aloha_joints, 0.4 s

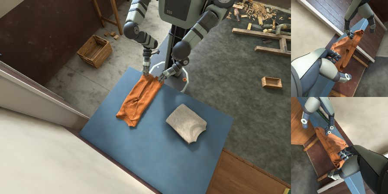R joints 79 -7 24 116 70 96 37, 362 -62 830, 37 17 -91, 83 39 41, 57, tips 12 5 105, 17 75 105, 3 74 105, -11 75 102. L joints 80 -11 18 116 69 97 43, 361 70 831, 35 -19 -92, -82 42 -40, 57, tips 12 -5 104, 18 -75 105, 4 -75 105, -11 -75 102. Torso joints 825. Base. Camera 847 259 1748, -30 -23 -93, -52 86 -5
[1.398, -0.198, 0.312, 2.032, 1.204, 1.691, 0.745, 0.71, 0.012, -0.005, 0.104, 0.018, -0.075, 0.105, 0.004, -0.075, 0.105, -0.011, -0.075, 0.102, 1.371, -0.125, 0.423, 2.016, 1.224, 1.681, 0.639, 0.71, 0.012, 0.005, 0.105, 0.017, 0.075, 0.105, 0.003, 0.074, 0.105, -0.011, 0.075, 0.102, 0.825, 0.000, 0.000, 0.000]

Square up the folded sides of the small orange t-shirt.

[1.427, -0.304, 0.222, 1.984, 1.200, 1.614, 0.872, 0.71, 0.012, -0.005, 0.104, 0.018, -0.074, 0.105, 0.003, -0.075, 0.106, -0.011, -0.075, 0.102, 1.420, -0.252, 0.313, 1.971, 1.215, 1.598, 0.792, 0.70, 0.012, 0.005, 0.105, 0.017, 0.075, 0.105, 0.004, 0.073, 0.105, -0.011, 0.075, 0.102, 0.825, -0.019, 0.000, 0.000]
